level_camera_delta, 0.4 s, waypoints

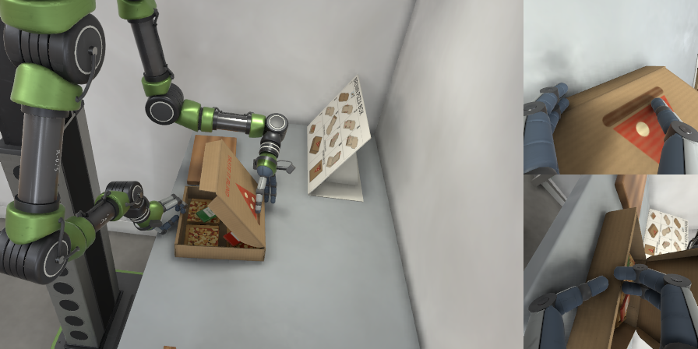R -156 968 940, 67 47 57, 35 -88 31, 11, tips 0 -12 127, 12 12 129, -12 20 130. L 94 928 972, 1 87 -49, -31 -46 -83, 118, tips 0 68 146, 12 -67 147, -12 -68 146. Base. Camera 1828, 6 64 76, 100 -9 0

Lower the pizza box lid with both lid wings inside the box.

R502499498500500500499t500499500i500502501m500496499 L492506499505507487501t500501499i500500499m500500500 B500500500
